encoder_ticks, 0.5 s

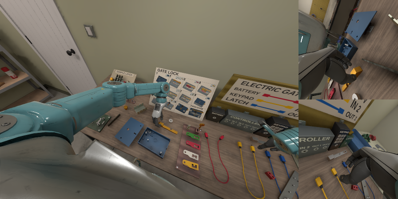R joints 41 53 -52 96 23 -87 100, 498 -414 97, 8 3 -100, 48 -88 1, 38, tips 15 20 125, 21 74 125, 4 73 125. L joints 65 16 -83 50 103 -96 -158, 425 118 43, -2 -34 -94, 100 -6 0, 30, tips 15 -24 124, 21 -69 125, 4 -69 125. Torso joints 425. Base. Camera 104 35 620, 59 30 -75, 45 -89 0
2517,2654,1456,3145,2313,1063,3180,38,15,20,125,21,74,125,4,73,125,2786,2226,1101,2612,3224,952,250,30,15,-24,124,21,-69,125,4,-69,125,425,0,0,2048

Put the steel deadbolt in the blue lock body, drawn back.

2622,2441,1456,2741,2241,1126,3266,38,15,20,124,21,74,125,4,73,125,2786,2227,1100,2614,3222,953,252,30,15,-24,124,21,-69,125,4,-69,125,425,0,0,2048
